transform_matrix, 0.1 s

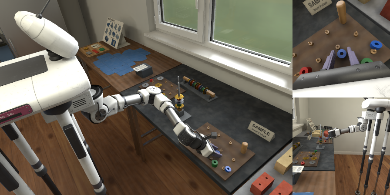R 708 -354 29, 67 -22 -71, -31 -95 0, 38. Base. Camera 167 -838 902, 31 75 -58, 88 -47 -13
matrix: 0.671 -0.312 0.673 0.708 -0.222 -0.950 -0.219 -0.354 0.707 -0.002 -0.707 0.029; gripper: 0.038
base: 0.000 0.000 0.000

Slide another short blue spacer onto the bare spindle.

matrix: 0.671 -0.312 0.672 0.708 -0.222 -0.950 -0.219 -0.354 0.707 -0.002 -0.707 0.029; gripper: 0.022
